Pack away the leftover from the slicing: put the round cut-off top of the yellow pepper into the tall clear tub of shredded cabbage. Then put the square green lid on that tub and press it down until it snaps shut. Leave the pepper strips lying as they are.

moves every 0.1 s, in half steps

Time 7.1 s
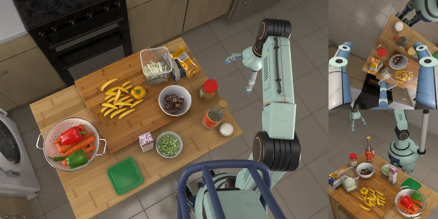C570 R588725372500600500413500451142t500418647i571541647m429541647e582673286

Rt500501500i499500500m501500500
R488504503500502500500t500512500i490494500m510494500
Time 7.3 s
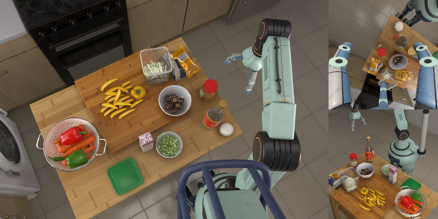C570 R588725372500600500412500452142t500419647i570540647m430540647e582673286

R469512504500506500500
R447522506500510500500t500510499i491495499m509495499
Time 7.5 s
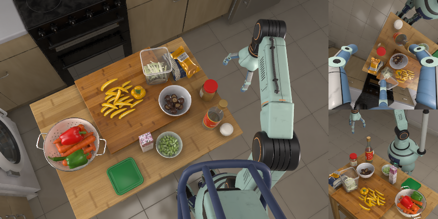C570 R584727372500600500411500454125t500429647i561535647m439535647e582674286

R426530510500514500500t500507499i491495499m509495499
R414536511501518502500t500506500i490495500m510495500
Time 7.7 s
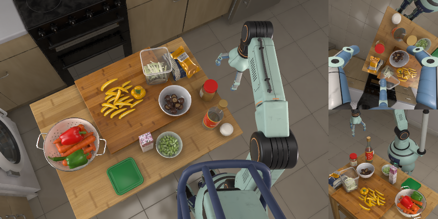C570 R575730373501600500409501459115t500434646i556532646m444532646e581674287

R406540512501520502500t500505500i490494500m510494500
R404540513501520502500t500506500i489494500m511494500
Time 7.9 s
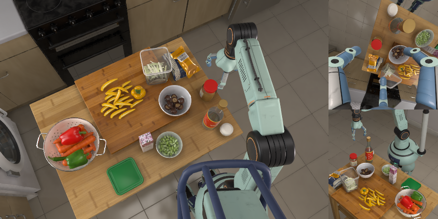C570 R565735375501600500406501466103t500437647i550529647m450529647e579674289

R404540513500518500500t500507500i490494500m510494500
R402542514501520502500t500508500i490494500m510494500
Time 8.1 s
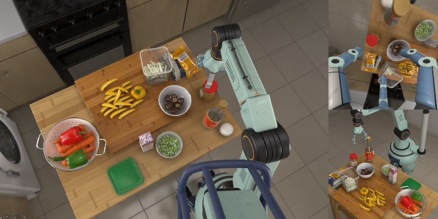C570 R555739376501600500404501473090t500442646i544525647m456525647e577676292

R402542514501520502500t500509500i490494500m510494500
R402540514501520502500t500509500i490494500m510494500
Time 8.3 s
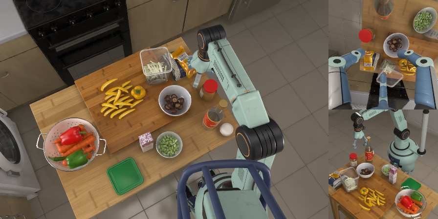C570 R544743377501600500402501481077t500447646i538522647m462522647e574677295

R401540512501520502500t500509500i490494500m510494500
R402540514499518503500t500511500i490494500m510494500
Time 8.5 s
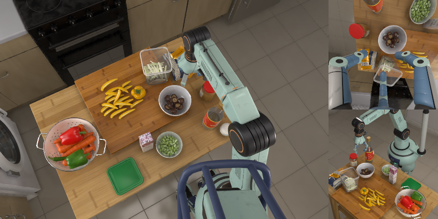C570 R533748379501600500401501488064t500453647i532518647m468518647e570679299

R404540513499518503500t500512500i489494500m511494500
R402542514501520502500t500512500i489494500m511494500
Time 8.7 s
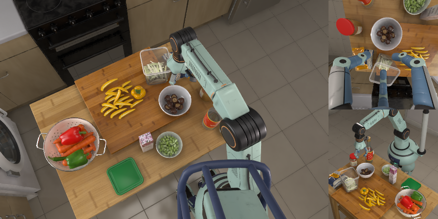C570 R523752380501600500400501495049t500461647i525515647m475515647e565683304

R404540513501520502500t500512500i491495500m509495500
R404540513501520502500t500512500i495497500m505497500
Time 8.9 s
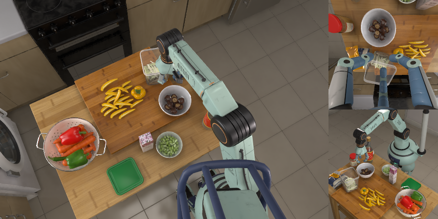C570 R512757381501600500400501503036t500469647i520512647m480512647e559687308

R404542513501518502500t500512500i497498500m503498500
R406544512501518502500t500503499i494496498m506496498
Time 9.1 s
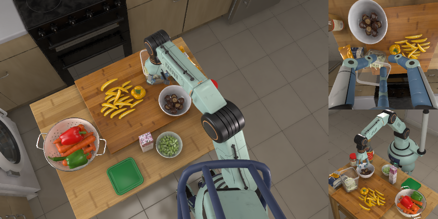C570 R502761383501600500400501510029t500476647i518511647m482511647e553692312

R410548513501518502500t500510495i483490491m517490491
R418556511501516502500t500504499i495497498m505497498
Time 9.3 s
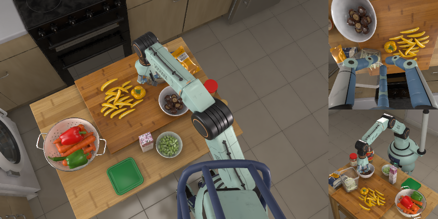C570 R492766384501600500401501516012t500480644i509505642m491505642e547698316

R431568511501514502500t500511497i490495495m510494495
R447578508501512502500t500499503i510506505m490506505
